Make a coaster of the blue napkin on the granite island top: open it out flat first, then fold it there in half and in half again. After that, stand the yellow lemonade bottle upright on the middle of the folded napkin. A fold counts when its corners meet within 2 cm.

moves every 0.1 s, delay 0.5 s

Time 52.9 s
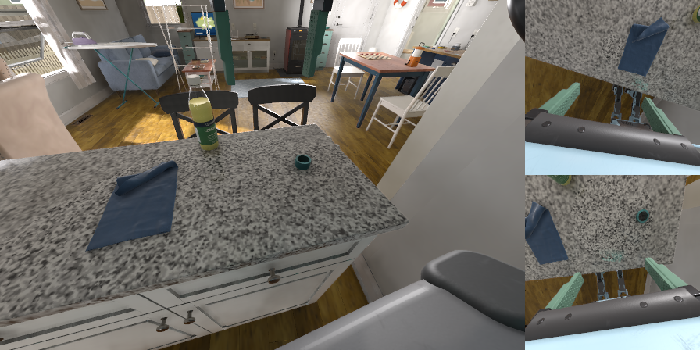C543 R506521321500600500595499531110e573495302 L410509285500600500595500533110e395482215

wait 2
L498500499
L494500497501501500500
L490500496502501500500
L487501494503501500500e495500486
L484501492504502500500e494500482
L481501490505503500500e492503479
L477504489505503500500e490506478
L474505487506504500500e488507475
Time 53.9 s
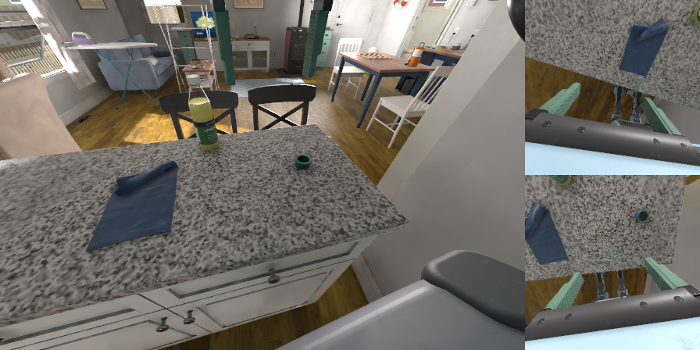C543 R506521321500600500595499531110e573495302 L408509284500600501595500532110e393483214

L473507485506505500500e487509472
L473509484507505500500e487512470
L473513484508507499500e486516469
L473516484508508499500e485519468
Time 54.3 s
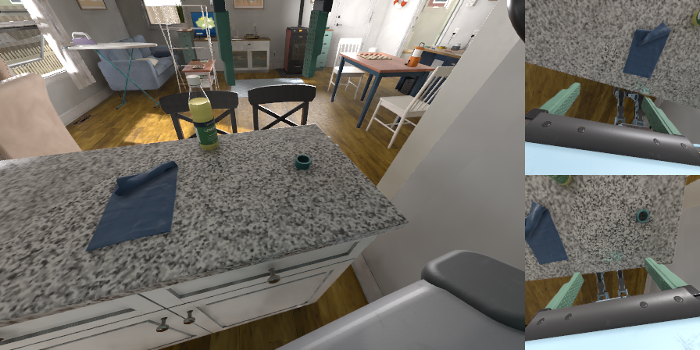C543 R506521321500600500595500531110e573495302 L400510280500600508596498528110e390484205

L475519484509510499500e485522469
L478523486509511499500e485527469
L482527488510513499500e484532471
L487531491511515499500e484536474
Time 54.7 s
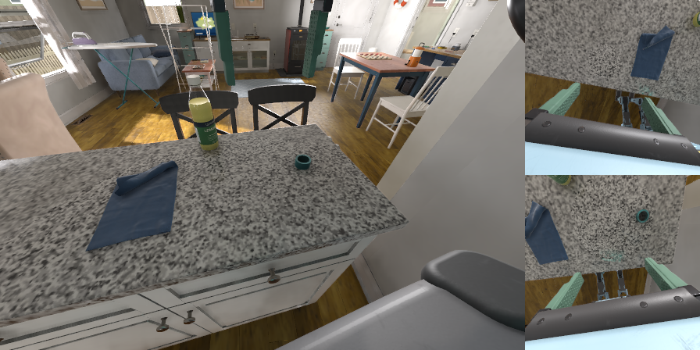C543 R506521321500600500595500531110e573495302 L387515273503598520598494517110e384489192

L494533496512517499500e485539478
L501535501513519499500e485542483
L509534506514521499500e486544488
L516533510514522500500e487545495
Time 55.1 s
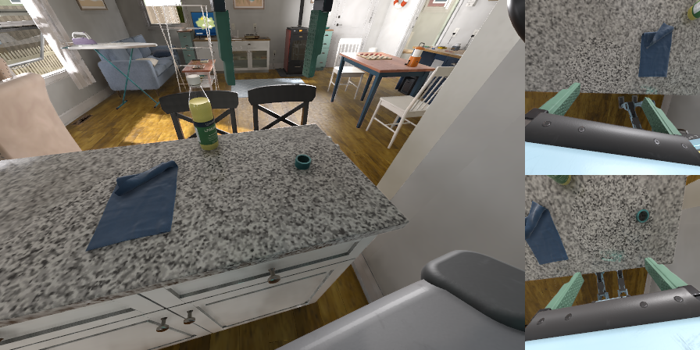C543 R506521321500600500595500531110e573495302 L379524268508595531600491501110e377501179

L522531514514521500500e487549502
L527528517514521499500e489546507
L529526519513520498500e490545515
Re500500500 L529523520511518498500e492542521
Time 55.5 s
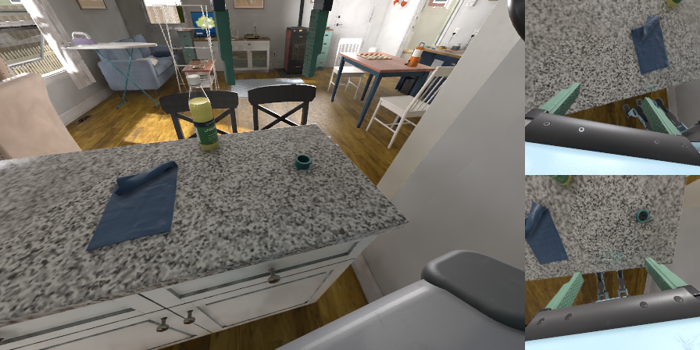C543 R506521321500600500595500531110e573495302 L380541268523585547594493467110e370519171

L528521521508516497500e494537526
L528519523505515497500e495532533
L526520524501512497500e497527536
L525519524499511498500e499521539
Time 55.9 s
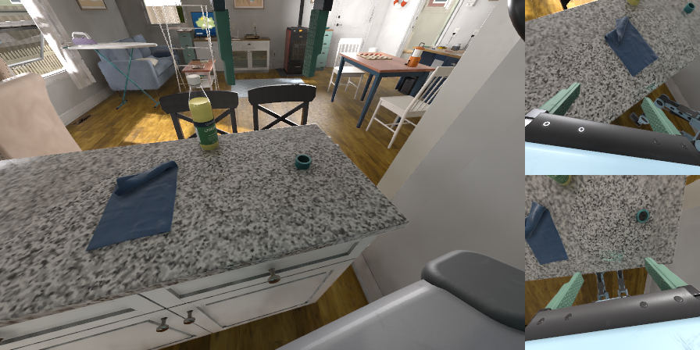C543 R506520321500600500595499531110e573495302 L391553276540575553579501439110e366539174

L525518523497511499500e501515540
L527517522496511501500e503510543
L528516521495511503500e504504543
L528514520495511505500e506499544
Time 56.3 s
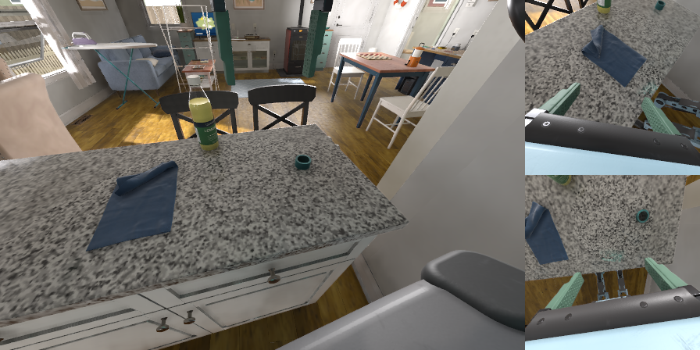C543 R506521321501600500595499531110e573495302 L402560284553570549567502425110e364553188

L528512519495511507500e507494542
L527511517495511509500e509490541
L525510515495511510500e510488538
L522508514495510511500e512483538
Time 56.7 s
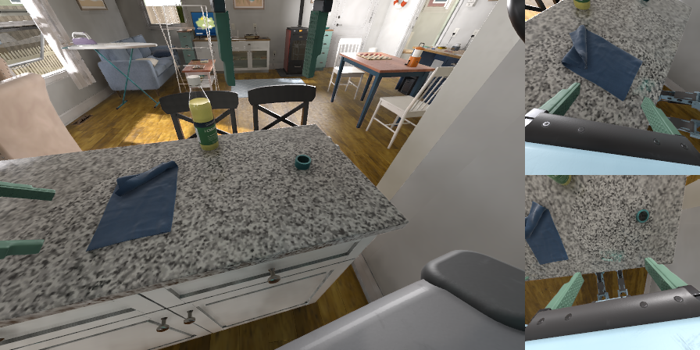C543 R506521321501600500595499531110e573495302 L415569295559574533551497414110e365558206

L518507513495508513500e512481533
L515505511496507513500e513479530
L512504509497506513500e513479526
L509503508497506514500e513478523
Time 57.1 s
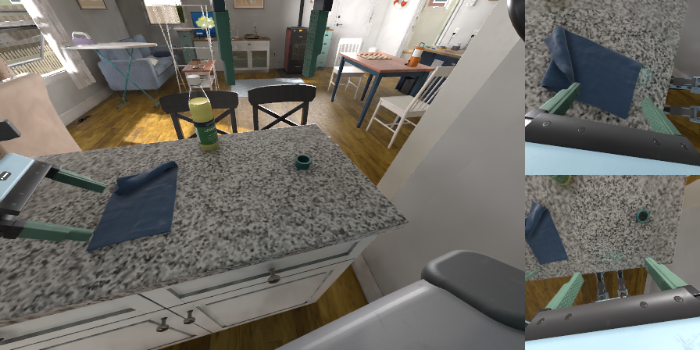C543 R506521321501600500595499531110e573495302 L425573301554582519538497408110e368555224

L506502508497505514500e514478522
L503501508497504514500e514478519
L501499507498503512500e512479514
L500498506498502511500e512481513
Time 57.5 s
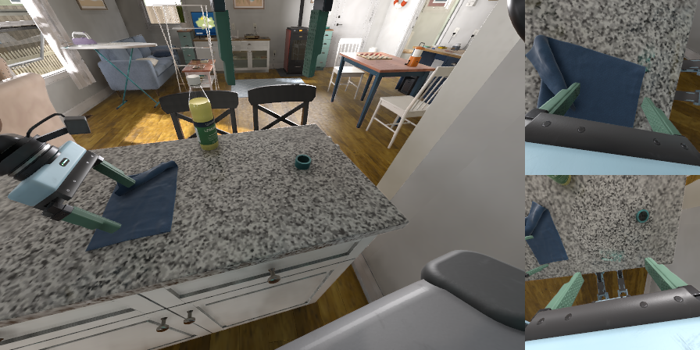C543 R506521321501600500595499531110e573495302 L432576307536593507527497404110e374546237

L498498505499501511500e512483511
L498498504499501510500e511485510
L498497504499501508500e509486507
L498498503499501507500e507490505
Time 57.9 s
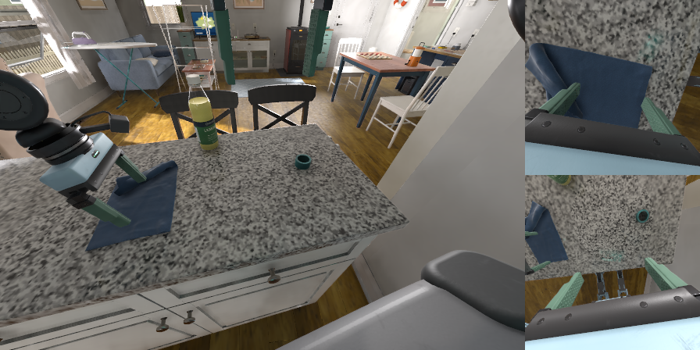C543 R506521321500600500595499531110e573495302 L433576310518598502522498402110e380537246

L498498502500501505500
L498499501500500503500
hold
L500500500500500501500
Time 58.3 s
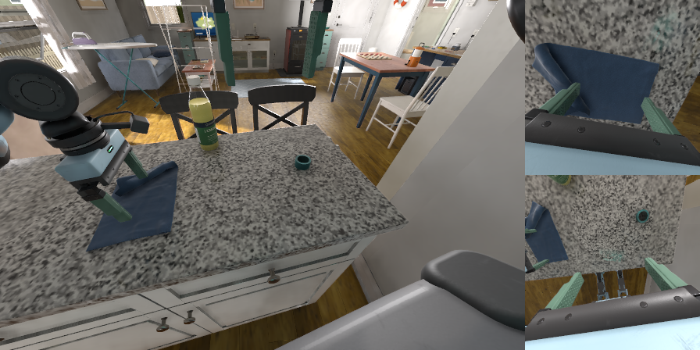C543 R506521321501600500595499531110e573495302 L433575312506600500521499402110e385530250

hold
hold
hold
L500509500500500500494
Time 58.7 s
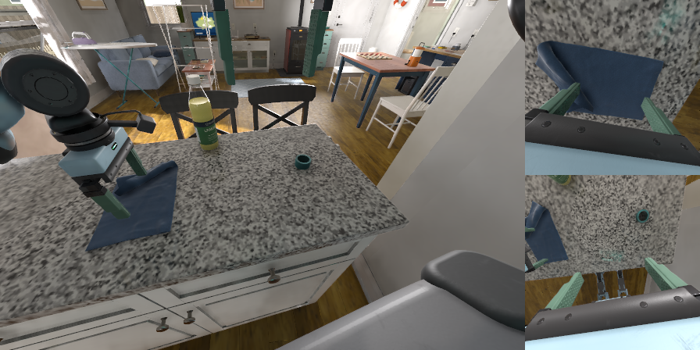C543 R506520321501600500595499531110e573495302 L432574312500600500520500402110e386528251

L500518500
L499522500e497509499
L499519500e498505499
L500514500
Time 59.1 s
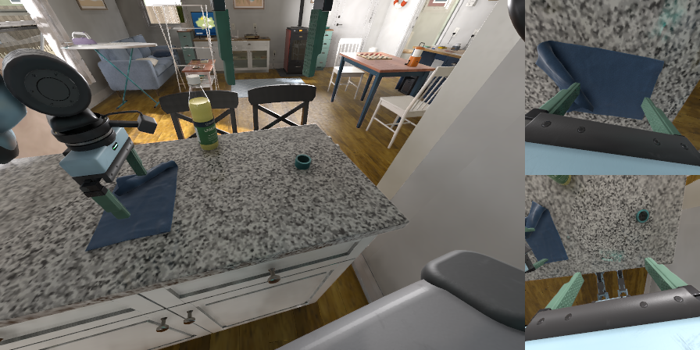C543 R506520321501600500595499531110e573495302 L432574312500600500520500402108e386528251

L500510500
L500506500
L500505500
hold
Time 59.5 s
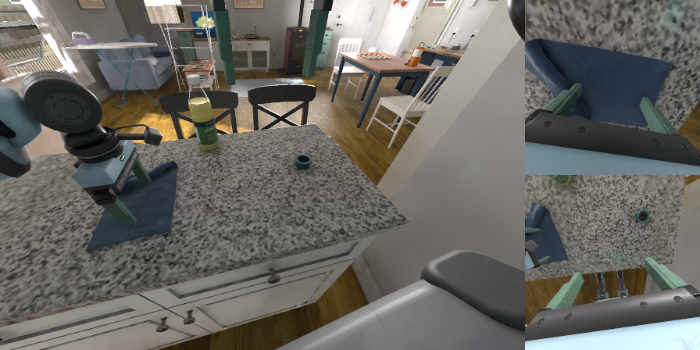C543 R506520321501600500595499531110e573495302 L432583312500600500520500402104e385531251

hold
hold
R500501500500500500485 L500504500500499500500
R499503500 L500504500500492500500
R497505499500500500471 L501504500501485500500
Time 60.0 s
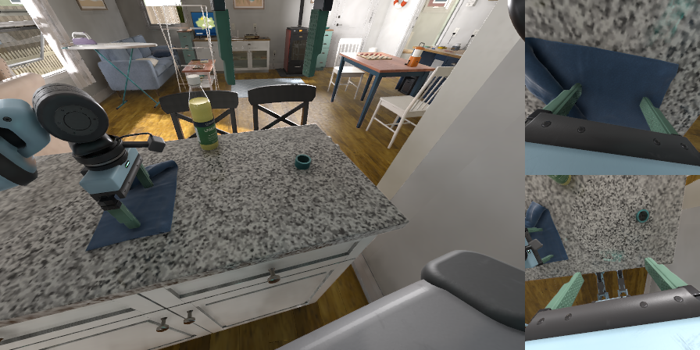C543 R506520321500600500595499531110e573495302 L432584312500600500520500402104e385532251

R495509497 L502504500500481500500
R494514495500501500484 L503504499500480500500
R493518494 L503504499500480500500
R491520492500500500484 L503504498500480500500
R489521491500500500500 L504504498500480500500e501496500
R489523491500500500485 L504504498500480500500
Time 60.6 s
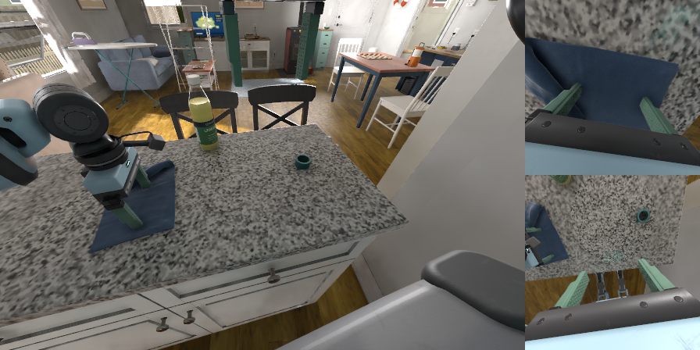C543 R505522321500600500595499531081e573495302 L432584312500600500534500406104e385532251

R490524491e497504503 L504504498500480500500
R490524491500501500484 L505504498500480500500
R490522491 L505504497500480500500
R490521492 L504504497500480500500
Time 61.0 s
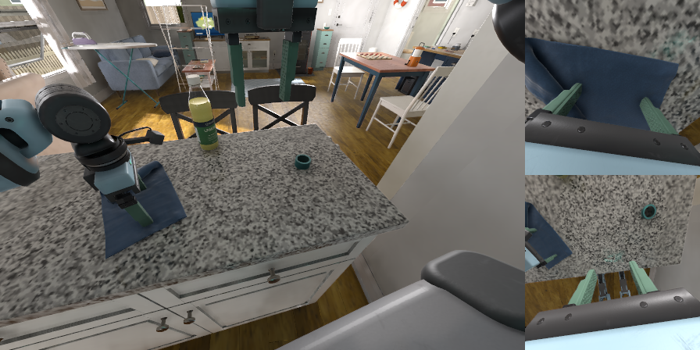C543 R501530317501600500595499530051e573498304 L433584311500600500559500419104e386531251

R490520493 L504504498500480500500
R491521492 L504504498500480500500
R490522491 L504504498500480500500
R490523491499501501500e493504503 L505504498500480500500e502497501
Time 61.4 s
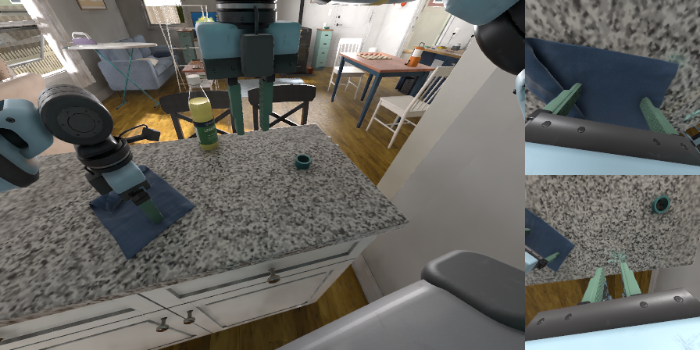C543 R497540313501600501596499530021e571500306 L435584311500600500580500440104e386531252

R489524491 L505504498500480500500
R490523491 L505504498499480500500
R490522492 L504504498499480500500
R490521492500500500500 L504504498500481500500
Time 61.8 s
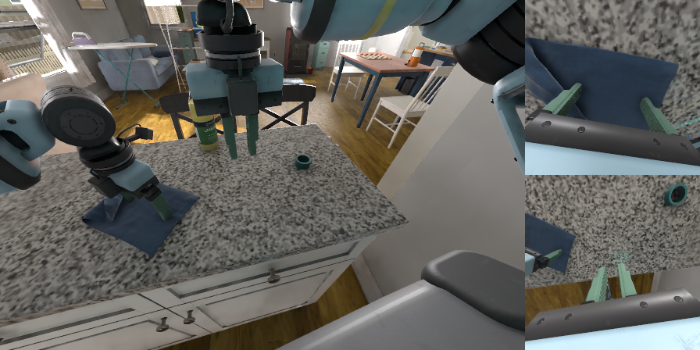C543 R493549310501600501596499529021e568503308 L437584310500600500594500465104e386531252

R492518493 L504504498500481500500
R493515494500501500500 L503504498499480500500
R495512496 L502504498499480499500e501496500
R497508498 L501504499500481499500e501496500
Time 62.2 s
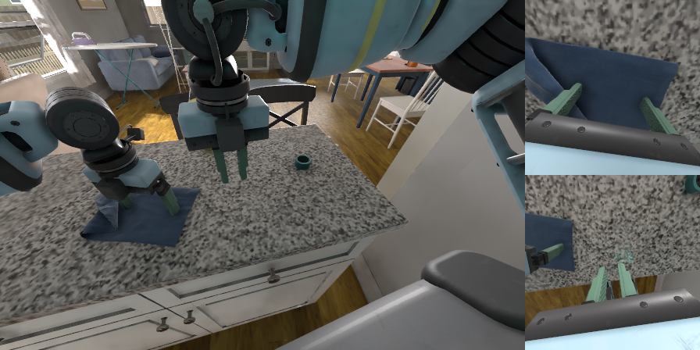C543 R489559305500600500596500529021e564506309 L439585309500600500600500493104e387529252

R498503499 L501503499500488500500
L501501499
R500500500 L500489499
L500476499500498499490
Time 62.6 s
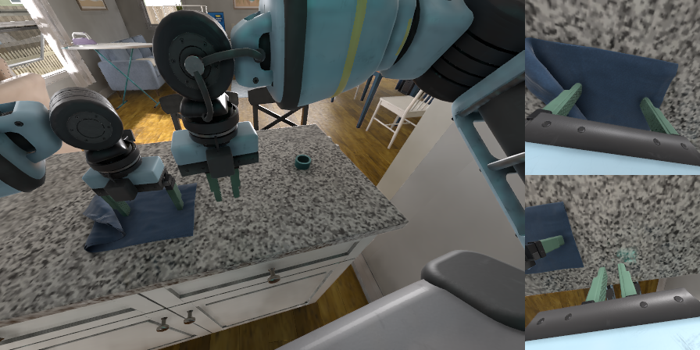C543 R485567302500600500596500528021e561508311 L440585308500600500597500525104e387528252

L498475496500492500485
R500500500 L495482491500486500476
L491488486500483500500
L487491481500482500484
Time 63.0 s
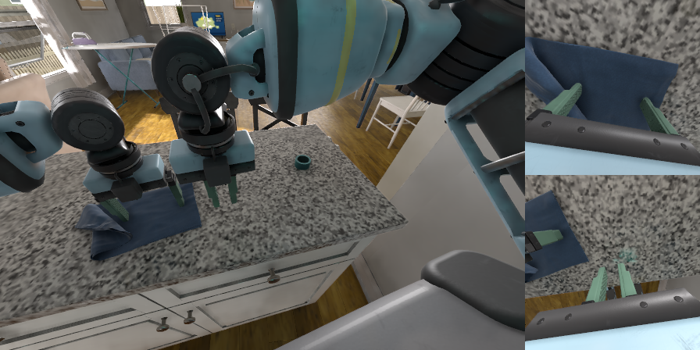C543 R485568302500600500596500528021e561509311 L440584308500600500594500535104e388527252

L486492478500482500500
L487493478500483500484e486493478
R500501500 L488494480500482500500
L490496484499483500500
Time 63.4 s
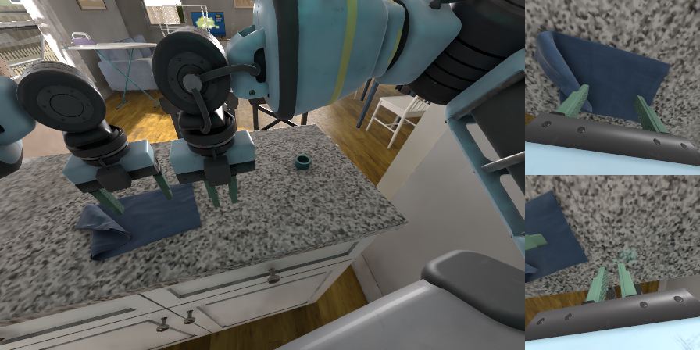C543 R485568302500600500596500528021e561509311 L439575305500600500588500548075e385523248

L494498492499490500500
hold
hold
hold
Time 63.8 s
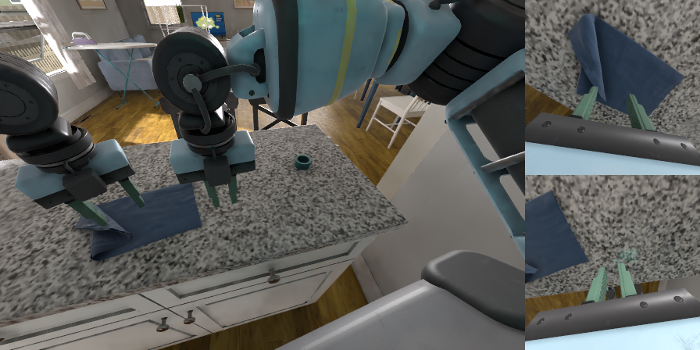C543 R485568302500600500596500528021e561509311 L433572296500600501572500569045e379521239

L504506499500495500493
L508512498500490500486
L509516498500488500500
L507516498500489500500
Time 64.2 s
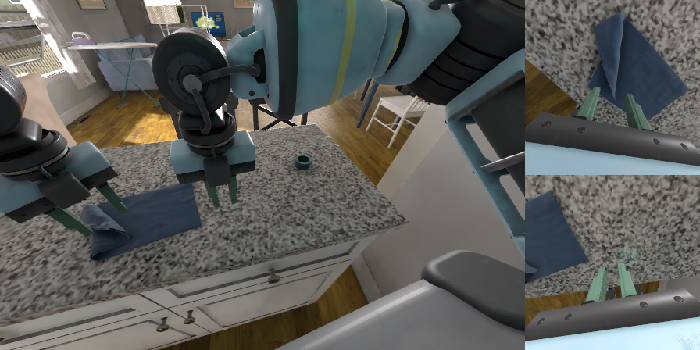C543 R485569302500600500596500528021e561509311 L431571293500600500563500578045e378521237

L504517499500493499500
L501517500
L500515500
L500511500
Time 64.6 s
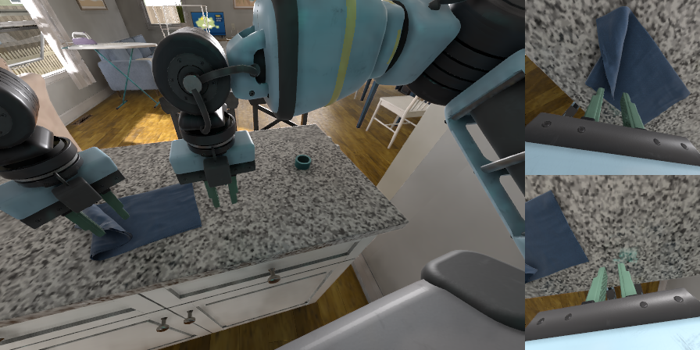C543 R485569302500600500596500528021e561509311 L434576292499600500551500586031e379522239

L500505500
hold
L500500500
L500500500500500500490
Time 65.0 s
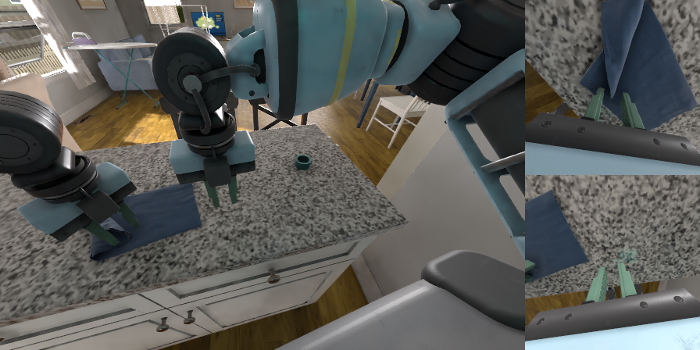C543 R485569302500600500596500528021e561509311 L435582292500600500548500588031e378525240

hold
hold
hold
L500500500500500500490
hold
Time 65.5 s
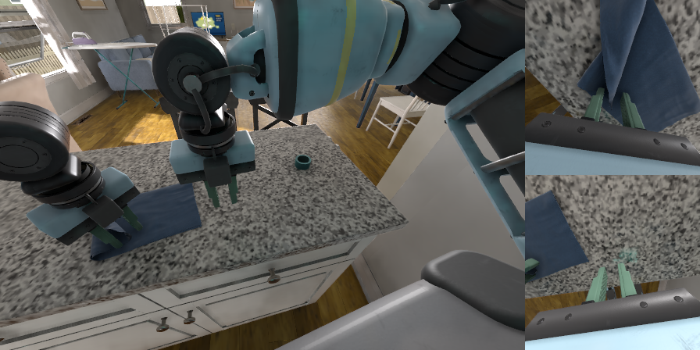C543 R485569302500600500596500528021e561509311 L435584292500600500548500588022e378526240

hold
hold
hold
hold
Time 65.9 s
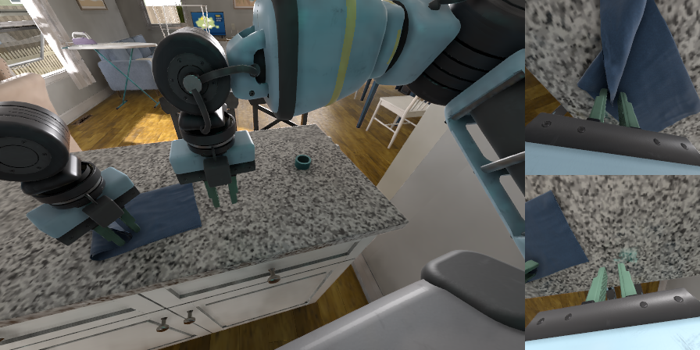C543 R485569302500600500596500528021e561509311 L435584292500600500548500588011e378526240

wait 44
L500500500500500500495
L500500500500500500495
hold
hold
hold
hold
hold
hold
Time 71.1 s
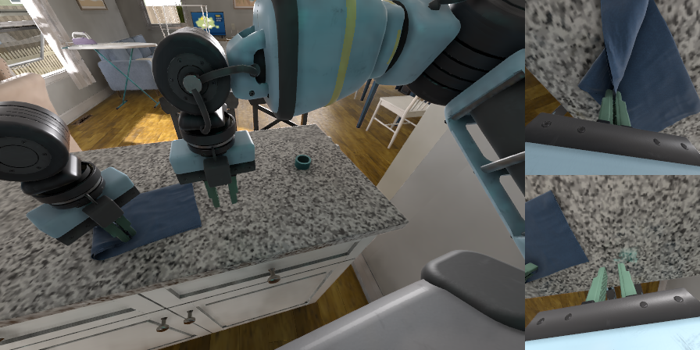C543 R485569302500600500596500528021e561509311 L435583292500600500548500588003e378526240

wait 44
L499497499500501500500
L496491497500504500500e499493495
L494486496500506500500
L492483495500507500500
L494487496500506500500
L497493498
hold
hold
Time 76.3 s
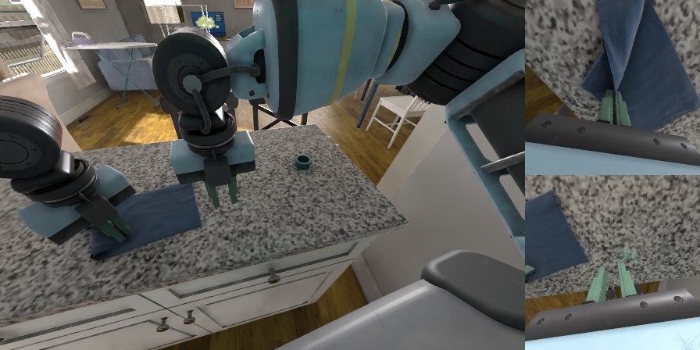C543 R485569302500600500596500528021e561509311 L433580291500600500552500585003e378524238

hold
R485509497500497500500 L492494495500507500500
R471519494500494500500e469507499 L483489489500514500500
R464524493500493500500 L476488485500518500500
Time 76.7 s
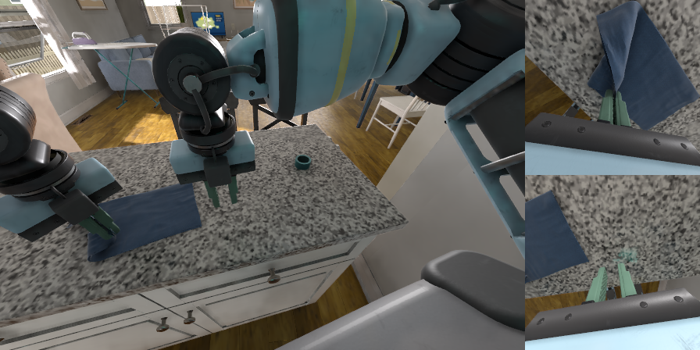C543 R485569302500600500596500528021e561509311 L432577290500600500557500582003e377523236

R467522494501494500500 L475490483500518501500
R476519496500496500500 L477495486500516501500
R483517497 L478502488500514500500e490504477
R488514498 L479508489500514500500e491507479
R492511499 L480511489500513500500
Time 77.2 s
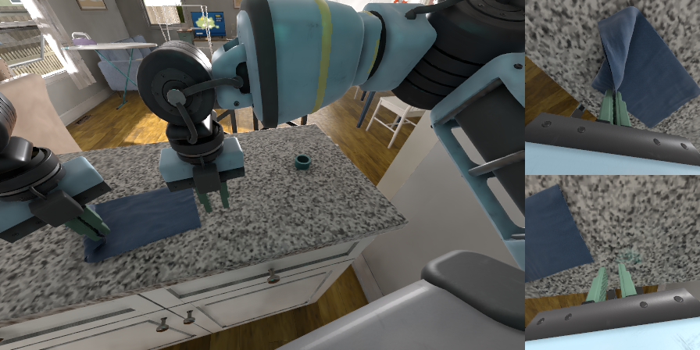C543 R477573300500600500594500533021e550511310 L427573287500600500567500574003e373523230

R497508500 L482516490499511500500
R499505500 L484519492500509501500
R500503500 L487520494500508501500
R500504500 L489518496500507500500
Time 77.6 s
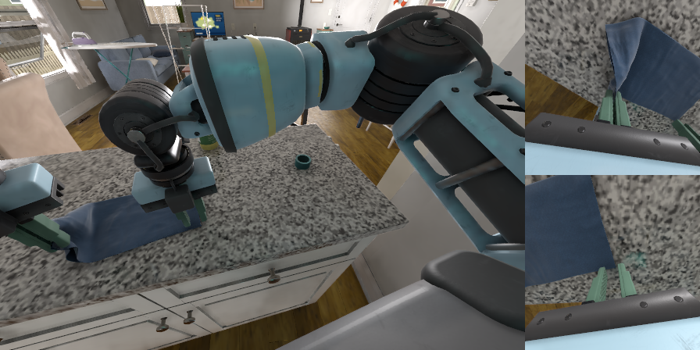C543 R467582299501600500593500538021e541516310 L417572281500600500583500556003e369526220

L493512498
R501504500500500500500
hold
hold
